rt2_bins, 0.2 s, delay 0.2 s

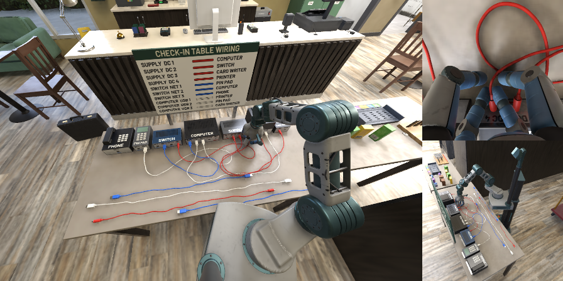R 561 106 28, 11 5 -99, 33 94 9, 15, tips 0 -25 158, 25 0 158, 0 9 159, -13 0 161. Base. Head 16 54. Camera 10 183 722, 57 16 -81, 28 -96 0

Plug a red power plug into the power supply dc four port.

0 128 128 128 128 128 128 224 128 128 128 128 128 128 128 137 131 128 128 128 128 128 128 128 128
